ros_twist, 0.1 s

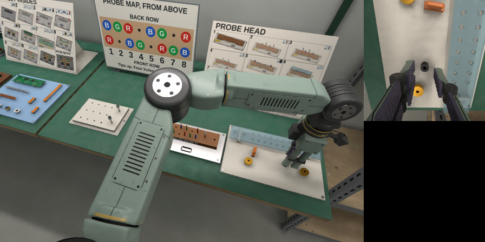R 679 -343 58, 0 0 -100, 100 1 0, 30. Base. Camera 280 -122 621, 60 20 -77, 30 -95 -1

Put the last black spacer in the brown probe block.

twist: {linear: {x: 0.004, y: -0.001, z: -0.041}, angular: {x: 0.00, y: 0.00, z: 0.00}}
gripper: {position: 0.030}
cmd_vel: {linear: {x: 0.000, y: 0.000}, angular: {z: 0.00}}
